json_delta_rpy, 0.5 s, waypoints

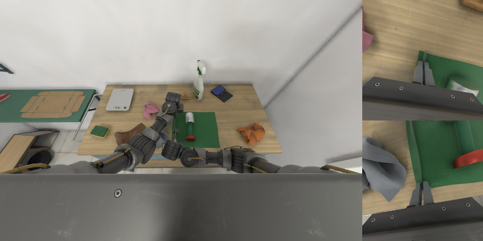R 369 44 866, 43 1 -90, 1 -100 0, 6. L 595 41 865, 17 0 -98, 1 -100 0, 2. Base. Head 0 59. Camera 116 1 1575, 52 0 -86, 0 -100 0

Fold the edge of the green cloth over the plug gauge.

{"right": {"position": {"x": 1.2, "y": -3.5, "z": -3.1}, "rotation": {"roll": -0.4, "pitch": 0.2, "yaw": 0.0}}, "left": {"position": {"x": 0.2, "y": -2.0, "z": -3.2}, "rotation": {"roll": -0.1, "pitch": 0.2, "yaw": 0.1}, "grip": 0.00}}
